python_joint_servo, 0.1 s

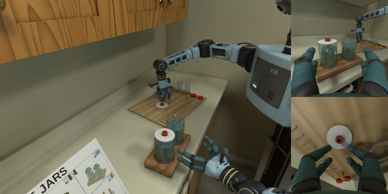R joints 90 66 -104 85 -89 84 -90, 464 -413 78, -15 -5 -99, 33 -94 0, 36, tips 18 -26 131, 19 26 131, -19 26 131, -19 -26 131. L joints -4 73 -40 121 23 27 114, 406 128 137, 53 -85 0, -85 -53 0, 112, tips 19 66 131, 19 -66 131, -19 -66 131, -19 66 131. Torso joints 807. Base. Camera 576 637 622, 1 -89 -46, -100 0 -3
right.servo_j([1.565, 1.145, -1.821, 1.491, -1.551, 1.472, -1.564])
right.gripper.move(0.036)
right.move_thumb(0.018, -0.026, 0.131)
right.move_index(0.019, 0.026, 0.131)
right.move_middle(-0.019, 0.026, 0.131)
right.move_ring(-0.019, -0.026, 0.131)
left.servo_j([-0.075, 1.274, -0.691, 2.113, 0.397, 0.474, 1.989])
left.gripper.move(0.112)
left.move_thumb(0.019, 0.066, 0.131)
left.move_index(0.019, -0.066, 0.131)
left.move_middle(-0.019, -0.066, 0.131)
left.move_ring(-0.019, 0.066, 0.131)
torso.move(0.807)
base.move(0.000, 0.000, 0.000)

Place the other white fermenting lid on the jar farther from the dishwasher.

right.servo_j([1.557, 1.144, -1.823, 1.491, -1.558, 1.460, -1.562])
right.move_middle(-0.019, 0.027, 0.131)
left.servo_j([-0.076, 1.274, -0.690, 2.113, 0.398, 0.474, 1.988])
